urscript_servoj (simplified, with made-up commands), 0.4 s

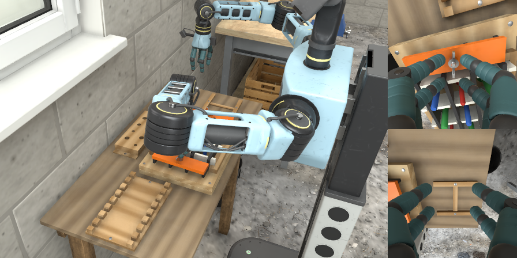R joints 99 66 -94 97 -86 94 -59, 484 -341 140, 0 0 -100, 0 -100 0, 50, tips 19 -34 131, 19 33 131, -19 33 131, -19 -34 131. L joints 105 39 -110 121 -85 76 64, 381 103 77, 0 0 -100, 97 -25 0, 18, tips 19 17 130, 19 -17 130, -19 -17 130, -19 18 130. Torso joints 668. Base. Camera 38 969 836, 27 -76 -59, -93 -36 4
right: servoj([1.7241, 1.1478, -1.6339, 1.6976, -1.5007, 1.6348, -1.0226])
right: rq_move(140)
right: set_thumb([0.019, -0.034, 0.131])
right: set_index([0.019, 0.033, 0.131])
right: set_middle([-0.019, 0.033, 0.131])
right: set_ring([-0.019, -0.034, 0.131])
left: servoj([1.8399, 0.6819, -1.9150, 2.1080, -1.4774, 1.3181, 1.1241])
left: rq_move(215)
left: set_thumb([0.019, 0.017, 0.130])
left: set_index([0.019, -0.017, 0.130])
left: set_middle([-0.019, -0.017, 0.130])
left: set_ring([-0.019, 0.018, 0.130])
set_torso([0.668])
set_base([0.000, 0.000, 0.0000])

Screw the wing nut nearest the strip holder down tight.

right: servoj([1.7226, 1.1479, -1.6346, 1.6976, -1.5014, 1.6330, -1.0227])
right: rq_move(139)
left: servoj([1.8142, 0.6560, -1.9566, 2.0882, -1.5160, 1.2734, 1.1408])
left: rq_move(234)
left: set_thumb([0.019, 0.014, 0.129])
left: set_index([0.019, -0.013, 0.130])
left: set_middle([-0.019, -0.014, 0.130])
left: set_ring([-0.019, 0.014, 0.130])
set_base([0.000, 0.000, -0.0001])
